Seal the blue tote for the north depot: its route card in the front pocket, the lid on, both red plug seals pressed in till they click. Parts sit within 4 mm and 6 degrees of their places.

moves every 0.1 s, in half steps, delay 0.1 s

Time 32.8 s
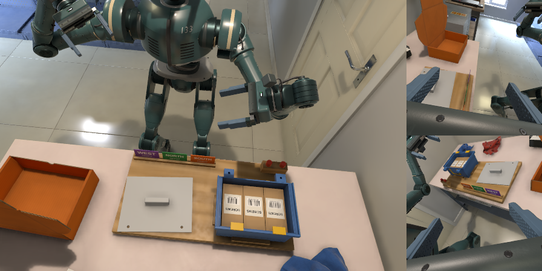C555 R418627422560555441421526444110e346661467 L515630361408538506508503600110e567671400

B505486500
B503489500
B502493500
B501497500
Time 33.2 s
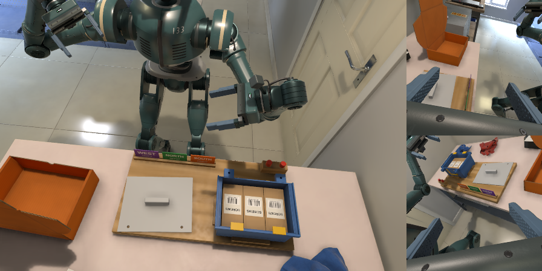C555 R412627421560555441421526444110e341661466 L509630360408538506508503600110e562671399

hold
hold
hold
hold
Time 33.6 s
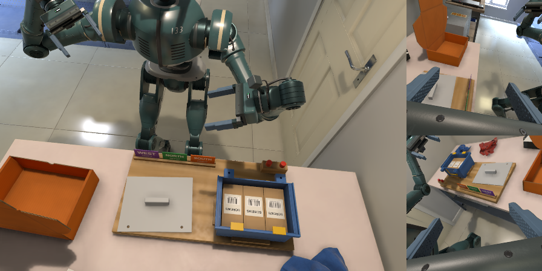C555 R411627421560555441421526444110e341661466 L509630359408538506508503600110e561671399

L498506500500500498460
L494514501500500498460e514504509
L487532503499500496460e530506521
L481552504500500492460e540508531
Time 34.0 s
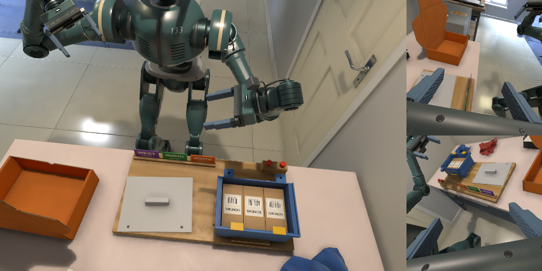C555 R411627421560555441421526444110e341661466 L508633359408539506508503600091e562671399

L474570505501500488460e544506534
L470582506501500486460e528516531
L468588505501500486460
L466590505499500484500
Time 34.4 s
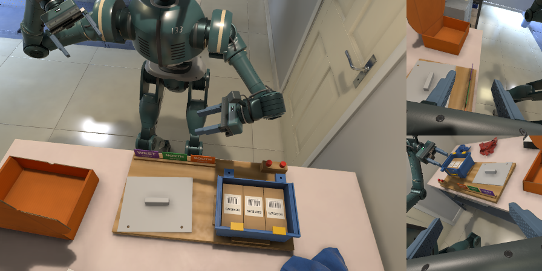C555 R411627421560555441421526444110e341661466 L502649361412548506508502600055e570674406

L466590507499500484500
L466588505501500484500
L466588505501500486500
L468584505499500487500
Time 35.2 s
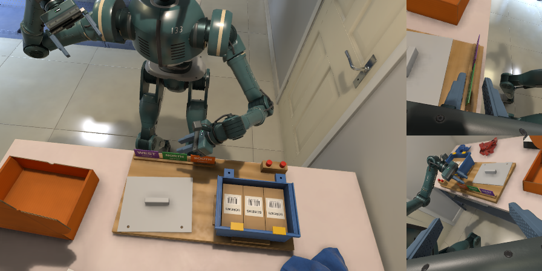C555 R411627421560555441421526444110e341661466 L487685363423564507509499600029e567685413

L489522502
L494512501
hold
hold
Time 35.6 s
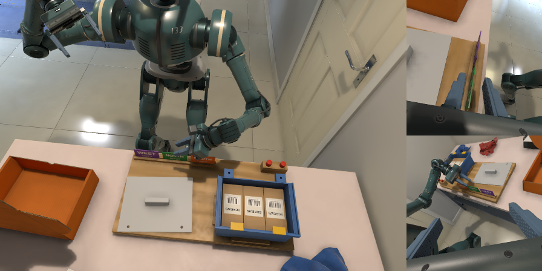C555 R411627421560555441421526444110e341661466 L485689364423564507509499600029e565689415

L500500500
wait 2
L498502500
L498508500
L494516501498498500500
L491524502
L489526502
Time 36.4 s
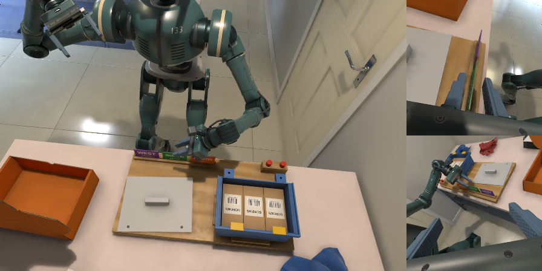C555 R411627421560555441421526444110e341661466 L484691364423564506508500600029e565689415

L489526502
L494518501
L498510502
L498504500
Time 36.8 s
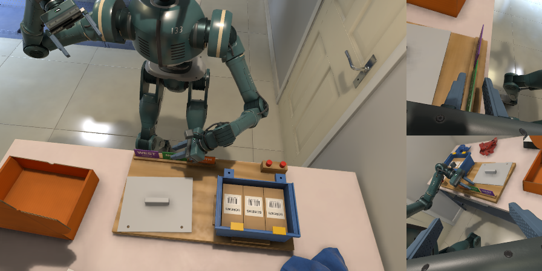C555 R411627421560555441421526444110e341661466 L482696364423564506508500600029e564691417

hold
hold
L500500500500500500471
hold
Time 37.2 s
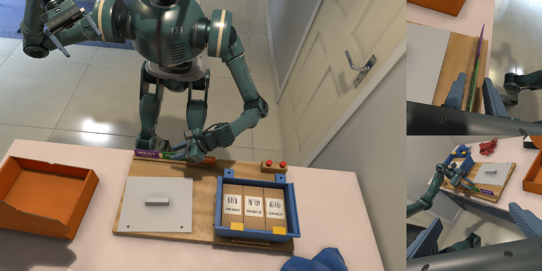C555 R411627421560555441421526444110e341661466 L482697364423564506508500600029e564691417

hold
hold
hold
hold
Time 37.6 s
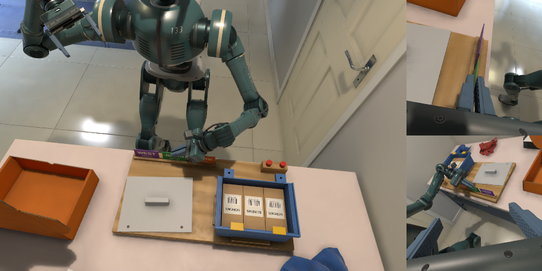C555 R411627421560555441421526444110e341661466 L482697364423564506508500600002e564691417

hold
L500496500
L500488500
L502474498
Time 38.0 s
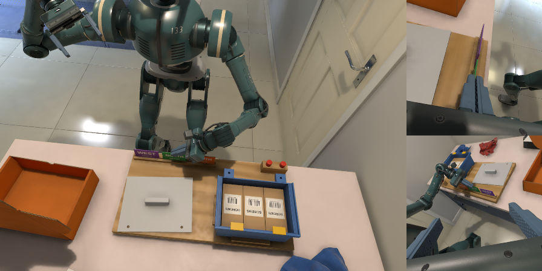C555 R411627421560555441421526444110e341661466 L482696364423564506508500600001e564691416

L505460495
L509442486
L517430479
L534432473
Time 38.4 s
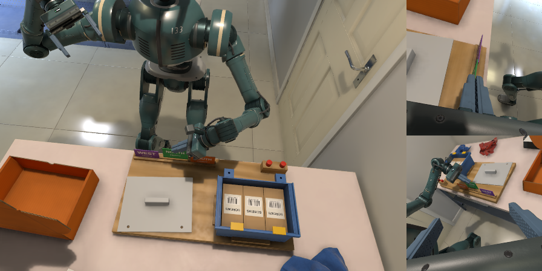C555 R411627421560555441421526444110e341661466 L484684361424564506508500600001e564686411

L554440468
L573456466e517470487
L587468467e523474497
L595476467
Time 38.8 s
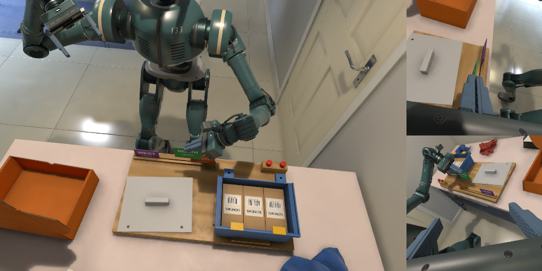C555 R411627421560555441421526444110e341661466 L497674355423564506508500600001e567680408

L599478468e538460504
L599480468e544450505
L599482468e542442503
L597484467e529448498
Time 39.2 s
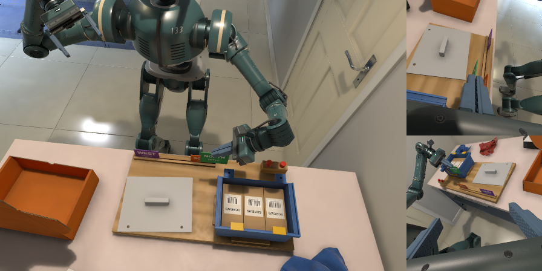C555 R411627421560555441421526444110e341661466 L522669347423564506508500600001e577668409

L593490467e521450496
L585498467e516450493
L578504468e505456487
L568508469e494466482
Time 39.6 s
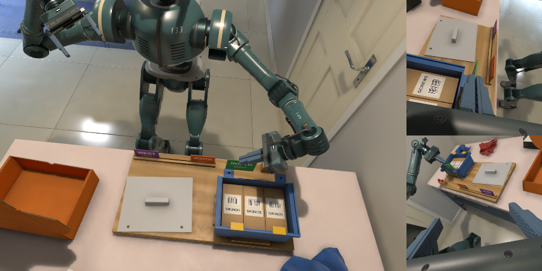C555 R411627421560555441421526444110e341661466 L539668340423564506508500600001e580660408

L552510474
L532508484
L518504494500500500500
L507502497
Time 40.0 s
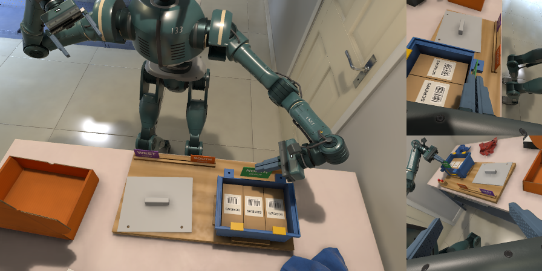C555 R411627420560555441421526444110e341661466 L550669336423564506508500600001e578654404

hold
hold
hold
L500502498
L502504498
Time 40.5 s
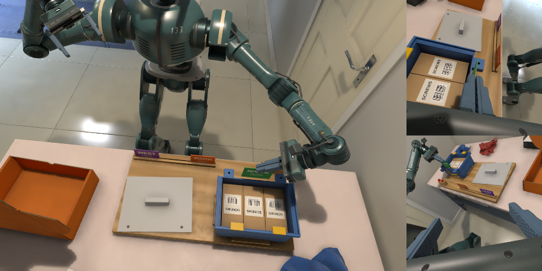C555 R411627421560555441421526444110e341661466 L550669336423564506508500600001e578653404

L502508500
L502512500500500498500
L502516498
L502522498
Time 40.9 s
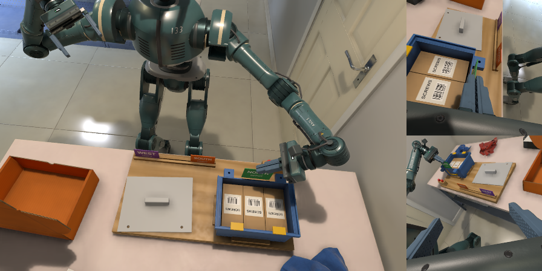C555 R411627421560555441421526444110e341661466 L551671335424564506508500600001e578654404

L502526500
L502528500
L500530500
L500534498
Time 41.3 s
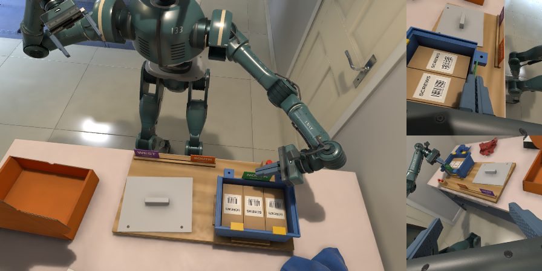C555 R411627421560555441421526444110e341661466 L551676335424565506508500600001e578656404

L500530498
L500524500
L500516500
L500508498
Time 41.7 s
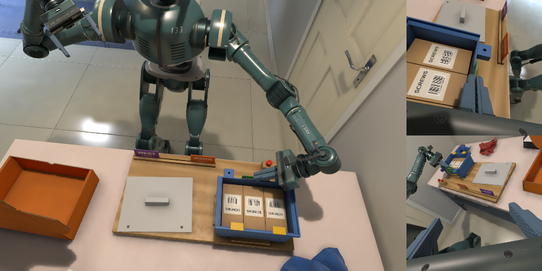C555 R411627421560555441421526444110e341661466 L551683335424565506508500600001e578658405

hold
hold
L500500500498500498515
hold
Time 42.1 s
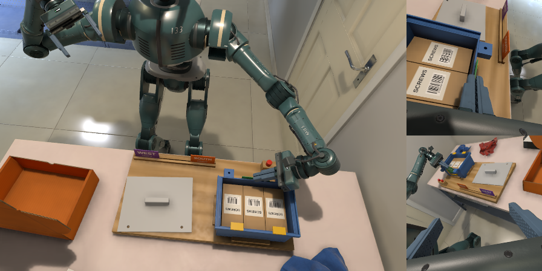C555 R411627421560555441421526444110e341661466 L551684335424565506508500600002e578658405

L500500500500500500500
hold
L500500500500500500530
L498496500
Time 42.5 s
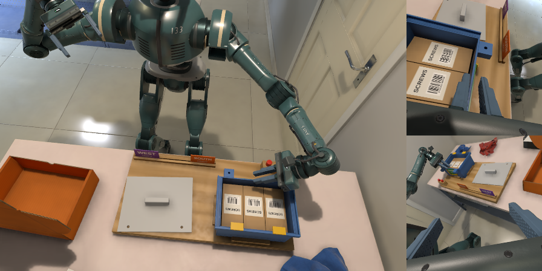C555 R411627421560555441421526444110e341661466 L551684335424565506508500600016e578658405

L494492501
L482486500
L468482497
L444482494500498498500
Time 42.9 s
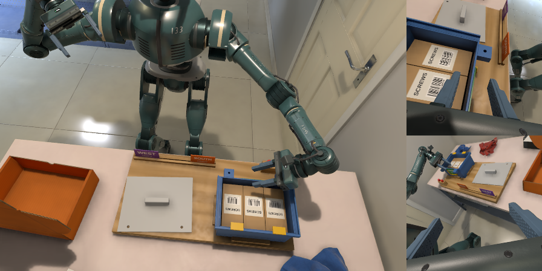C555 R411627421560555441421526444110e341661466 L549682335424565506508500600046e578658405

L422486492500496498500
L408494491500496498500
L402498487500496498500
L399500487498496498500
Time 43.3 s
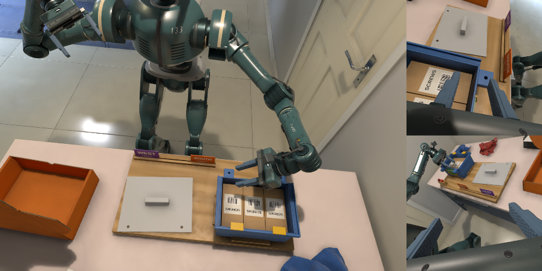C555 R411627421560555441421526444110e341661466 L533679333425566504506500600046e576661404

L397500486498496498500
L399500487501496496500
L399500487501496496500
L401504485498496498500
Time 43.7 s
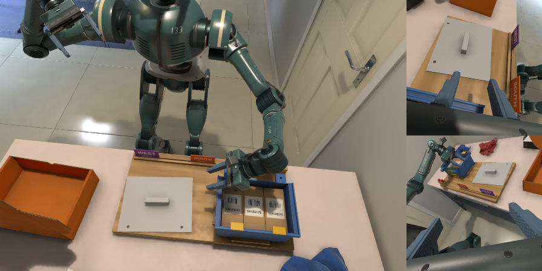C555 R411627421560555441421526444110e341661466 L510679330427568502503500600046e568663399

L407512486498496498500
L415526484
L424538482500498500500
L434548482
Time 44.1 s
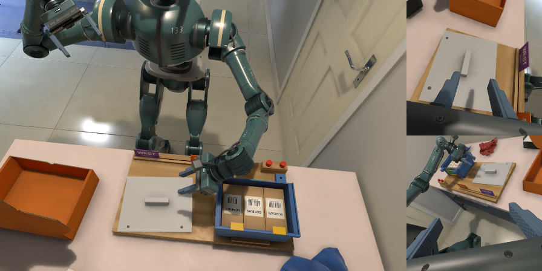C555 R411627421560555441421526444110e341661466 L489682327429570500501500600046e557664394

L442554484
L452550486
L462540488
L475526493
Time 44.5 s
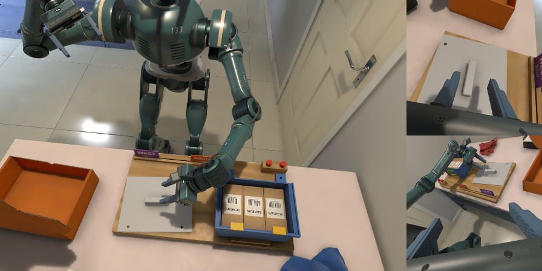C555 R411627421560555441421526444110e341661466 L476693324428570500500500600046e546667391

L488514498
L497506497
hold
hold
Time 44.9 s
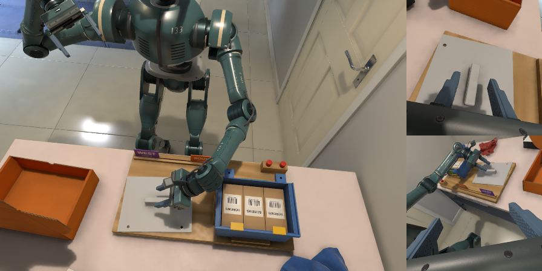C555 R411627421560555441421526444110e341661466 L472698323429570500500500600046e543668390

hold
L500502500
L498506502
L496514501
L492520500
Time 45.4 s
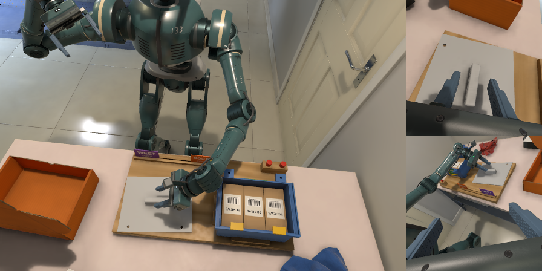C555 R411627421560555441421526444110e341661466 L472698323428570500500501600046e543668391

L489528502500498500500
L489532502
L491530502
L492524500
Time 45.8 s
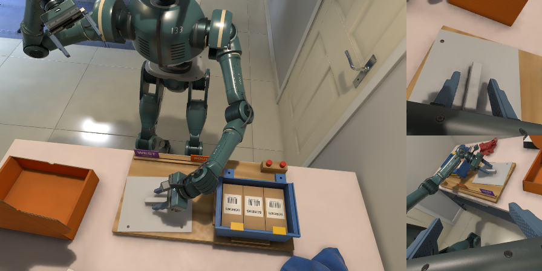C555 R411627421560555441421526444110e341661466 L470705323428570499499501600046e541670391

L494516501500500502500
L498510502
L500504500
hold
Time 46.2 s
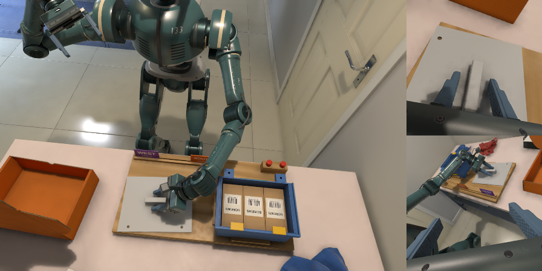C555 R411627421560555441421526444110e341661466 L469708323428569499499501600046e540672392

hold
L500500500500500500466
hold
hold
hold
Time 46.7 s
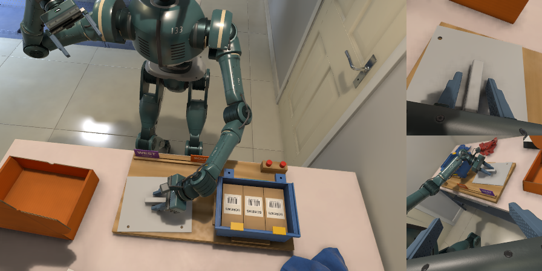C555 R411627421560555441421526444110e341661466 L469708323428569499499501600036e540672392

hold
hold
L500498500
L500496500500500500493
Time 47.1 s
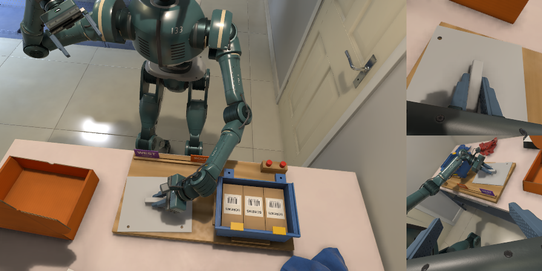C555 R411627421560555441421526444110e341661466 L469708323428569499499501600018e540672392

L500490500500500500504
L500476500
L500462500500498500500e504494499
L500444500500494500500
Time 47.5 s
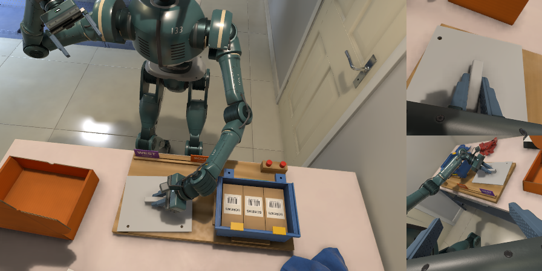C555 R411627420560555441421526444110e341661466 L469705323428569499499501600018e541671391

L500432500500490500500
L500432500500488500500
L500442500500488502500
L500460500500490502500
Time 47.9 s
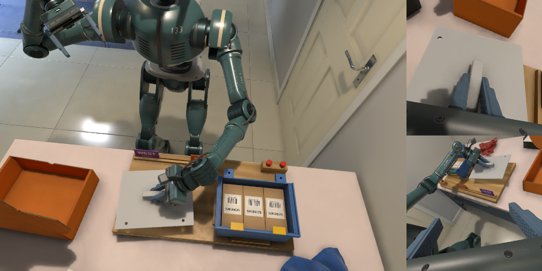C555 R411627421560555441421526444110e341661466 L469692323429570494492501600018e544668391

L500476498500494500500
hold
hold
hold
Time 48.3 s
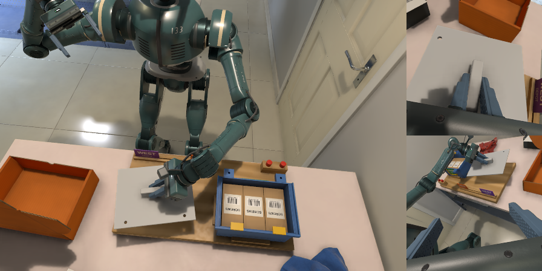C555 R411627420560555441421526444110e341661466 L469686323429569490487501599018e545666391

hold
L502496502500498500500
L502492502500494500500
L503484503500486500500
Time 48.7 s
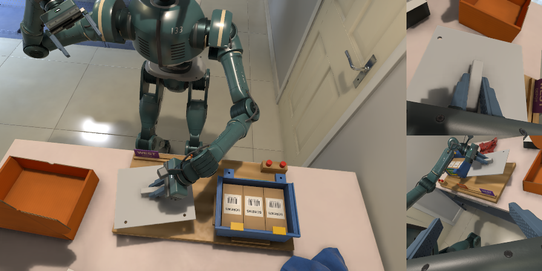C555 R411627420560555441421526444110e341661466 L469686323429569489486501599018e546667391

L505474503500478502500
L509466504500472502500
L511462504500468502500
L518468504500466500500
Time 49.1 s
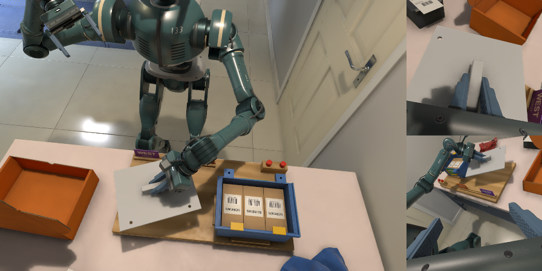C555 R411627420560555441421526444110e341661466 L470680323431569476468501595018e551667392

L524474503502464500500
L531482500502464502500
L537490498500464502500
L542496497500464500500e523508515
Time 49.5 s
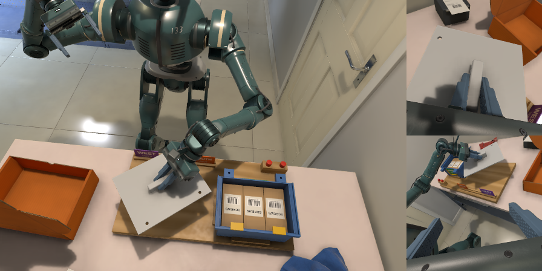C555 R411627420560555441421526444110e341661466 L476675324440568458443500582018e558666395

L542496497500464500500
L542498497500462500500
L544498497500462500500
L544498497502464500500
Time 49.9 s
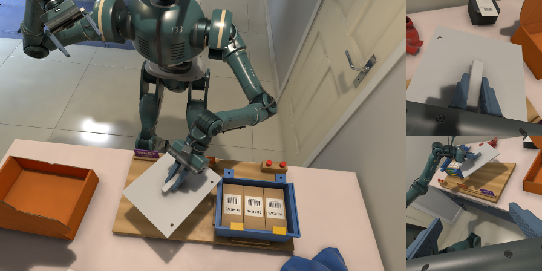C555 R411627420560555441421526444110e341661466 L485675323454568443422501563018e563668398

L544496497502464500500
L543496499500464500500
L545498499500464500500
L545498499500464500500
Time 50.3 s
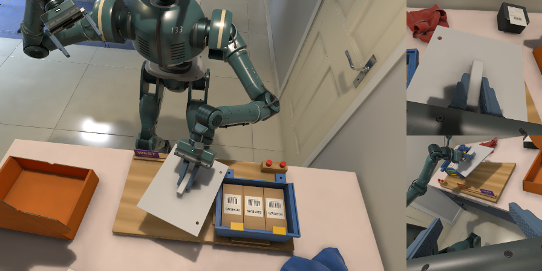C555 R411627421560555441421526444110e341661466 L497674322474568432406500535018e566668400

L545496499500464500500
L545498501500464500500
L545498501500462500500
L545496501500462500500
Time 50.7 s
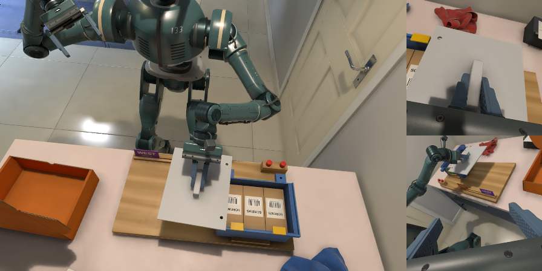C555 R411627420560555441421526444110e341661466 L506674322492568427401500511018e567668400

L543496501500464500500
L543498501500464500500
L543498501500464502500e504480493
L541500501500464500500e510462490
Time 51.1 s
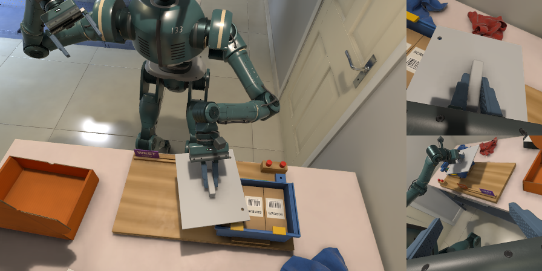C555 R411627420560555441421526444110e341661466 L516673322515568428402499479018e566666399

L541500501500464500500e508460490
L539502500500464500500e502462488
L539504500500464500500e501460488
L539502500500464500500e500464490
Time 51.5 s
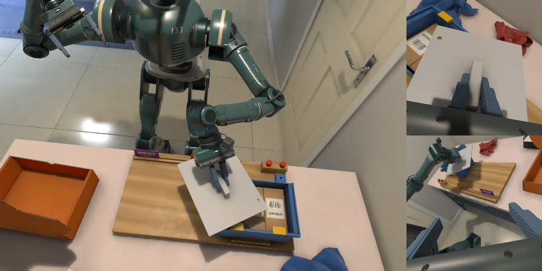C555 R411627420560555441421526444110e341661466 L524674322532568434410500456018e567660397

L539502500500464500500e496466489
L536502502502464500500e494464489
L536502502502464500500e490464488
L536502502500464500500e492466490
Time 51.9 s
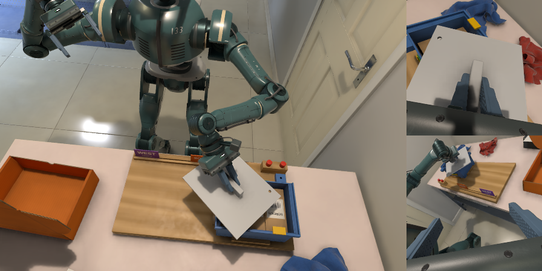C555 R411627420560555441421526444110e341661466 L533675322549568446427500432018e567652395

L536502502500464500500e490464490
L536502502500464500500e486468489
L536502502500464500500e488470491
L534504503500464500500e486470491
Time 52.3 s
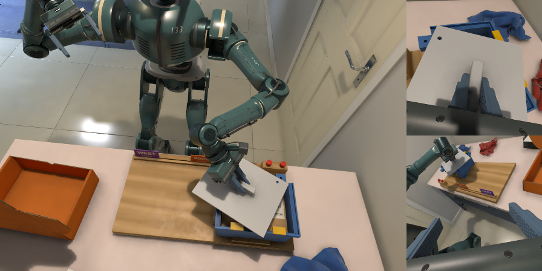C555 R411627421560555441421526444110e341661466 L542675323563568462449500414018e564644393

L534502503500464500500e484470490
Re501502496 L534500503500464500500e482474490
L532502503500466502500e480480490
L526502502500470500500e479482492
